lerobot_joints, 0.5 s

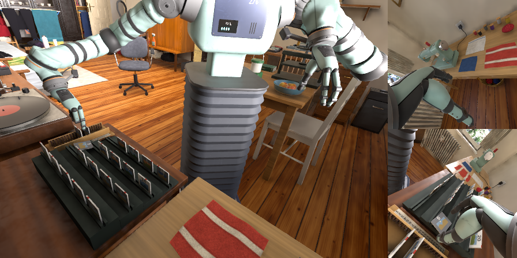R joints -29 50 30 93 117 -91 -44, 210 -541 871, -8 -2 -100, 73 68 -7, 35, tips 13 7 106, 13 73 106, 5 36 62. L joints 49 40 -42 136 93 -146 131, 389 113 1060, 0 0 -100, -100 0 0, 81, tips 13 10 103, 18 -89 104, 3 -90 105. Torso joints 329. Base. Camera 807 -256 1217, -84 15 -52, 13 99 7
{"right_j1.pos": -28.5, "right_j2.pos": 49.6, "right_j3.pos": 29.6, "right_j4.pos": 93.2, "right_j5.pos": 116.7, "right_j6.pos": -91.1, "right_j7.pos": -44.3, "right_grip.pos": 44, "right_thumb_x.pos": 12.8, "right_thumb_y.pos": 6.9, "right_thumb_z.pos": 105.6, "right_index_x.pos": 12.6, "right_index_y.pos": 73.0, "right_index_z.pos": 106.4, "right_middle_x.pos": 5.0, "right_middle_y.pos": 36.3, "right_middle_z.pos": 62.3, "left_j1.pos": 49.1, "left_j2.pos": 39.8, "left_j3.pos": -41.6, "left_j4.pos": 135.6, "left_j5.pos": 93.5, "left_j6.pos": -146.4, "left_j7.pos": 131.1, "left_grip.pos": 100, "left_thumb_x.pos": 12.7, "left_thumb_y.pos": 10.3, "left_thumb_z.pos": 103.3, "left_index_x.pos": 17.8, "left_index_y.pos": -89.1, "left_index_z.pos": 104.3, "left_middle_x.pos": 3.5, "left_middle_y.pos": -89.6, "left_middle_z.pos": 105.2, "t1.pos": 328.7, "forward.pos": 0.0, "left.pos": 0.0, "turn_left.pos": 0.0}

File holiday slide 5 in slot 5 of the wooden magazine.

{"right_j1.pos": -28.5, "right_j2.pos": 49.6, "right_j3.pos": 29.6, "right_j4.pos": 93.2, "right_j5.pos": 116.7, "right_j6.pos": -91.1, "right_j7.pos": -44.3, "right_grip.pos": 75, "right_thumb_x.pos": 12.8, "right_thumb_y.pos": -10.7, "right_thumb_z.pos": 103.4, "right_index_x.pos": 12.7, "right_index_y.pos": 89.1, "right_index_z.pos": 104.2, "right_middle_x.pos": 5.0, "right_middle_y.pos": 36.2, "right_middle_z.pos": 62.5, "left_j1.pos": 49.1, "left_j2.pos": 39.8, "left_j3.pos": -41.6, "left_j4.pos": 135.6, "left_j5.pos": 93.5, "left_j6.pos": -146.4, "left_j7.pos": 131.1, "left_grip.pos": 100, "left_thumb_x.pos": 12.7, "left_thumb_y.pos": 10.3, "left_thumb_z.pos": 103.3, "left_index_x.pos": 17.8, "left_index_y.pos": -89.1, "left_index_z.pos": 104.3, "left_middle_x.pos": 3.5, "left_middle_y.pos": -89.6, "left_middle_z.pos": 105.2, "t1.pos": 328.7, "forward.pos": 0.0, "left.pos": -0.1, "turn_left.pos": 0.0}
